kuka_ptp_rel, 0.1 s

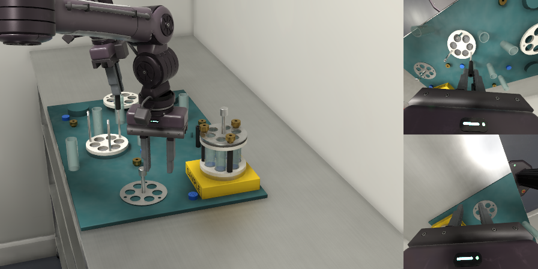R joints 124 60 -135 107 -71 11 70, 450 -337 131, -1 0 -100, -89 46 0, 36. L joints 109 21 -108 110 -68 4 149, 444 15 160, 16 -9 -98, 51 86 0, 11. Torso joints 823. Base. Camera 173 -1420 748, 29 85 -44, 95 -32 0

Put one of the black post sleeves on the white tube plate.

R: PTP_REL {A1 -0.01, A2 -0.04, A3 0.01, A4 -0.05, A5 0.00, A6 0.03, A7 -0.01}
L: PTP_REL {A1 -1.15, A2 -0.30, A3 -0.68, A4 -0.43, A5 0.69, A6 -1.21, A7 -0.29}
L: GRIP(7.4)
